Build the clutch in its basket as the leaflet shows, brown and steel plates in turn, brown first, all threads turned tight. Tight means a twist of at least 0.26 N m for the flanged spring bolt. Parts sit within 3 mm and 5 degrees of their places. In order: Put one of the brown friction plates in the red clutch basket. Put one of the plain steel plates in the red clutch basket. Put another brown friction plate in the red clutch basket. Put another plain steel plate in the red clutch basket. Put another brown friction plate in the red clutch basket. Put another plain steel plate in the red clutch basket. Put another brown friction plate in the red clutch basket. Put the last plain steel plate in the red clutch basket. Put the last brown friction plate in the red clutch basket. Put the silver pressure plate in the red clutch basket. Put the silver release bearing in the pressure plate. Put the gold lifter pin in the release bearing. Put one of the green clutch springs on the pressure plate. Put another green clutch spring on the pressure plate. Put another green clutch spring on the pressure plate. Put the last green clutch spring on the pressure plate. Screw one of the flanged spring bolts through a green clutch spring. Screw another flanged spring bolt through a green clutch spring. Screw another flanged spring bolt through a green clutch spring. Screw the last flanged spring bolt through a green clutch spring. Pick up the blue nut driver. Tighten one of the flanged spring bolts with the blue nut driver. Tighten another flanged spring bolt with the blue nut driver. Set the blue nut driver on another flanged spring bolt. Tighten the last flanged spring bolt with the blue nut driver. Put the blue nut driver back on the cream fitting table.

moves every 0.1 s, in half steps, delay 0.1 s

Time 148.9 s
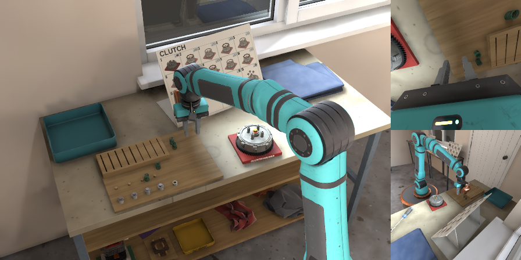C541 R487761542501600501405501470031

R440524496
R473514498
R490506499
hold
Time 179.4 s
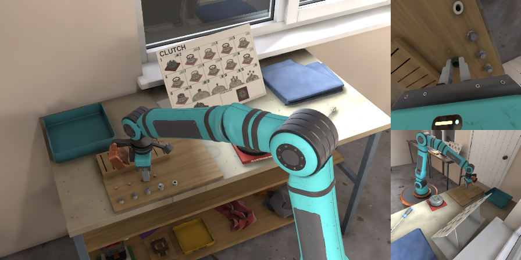C541 R453774503500600500504500400016

R502494498
R502486498
R506470500
R514450505500498500500
R535440516500492500500
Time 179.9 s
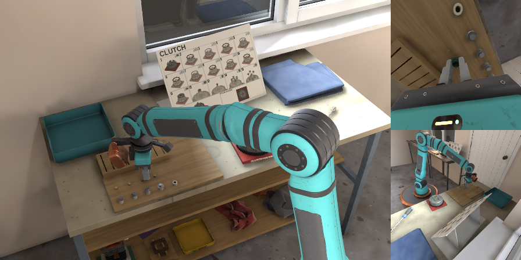C541 R453771503500600500504500400016

R569440531500484500500
R602448546500476500500
R630460557500472500500
R645470564500468500500
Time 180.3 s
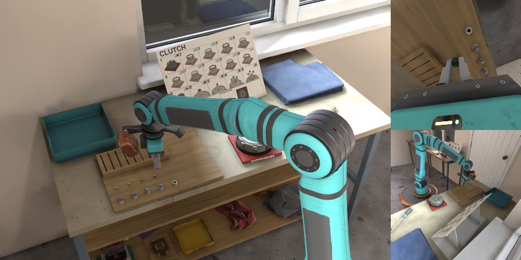C541 R467761510499600500516500401016

R653474568502466498500
R655476570502466498500
R655476570502466499500
R656478569501466498500
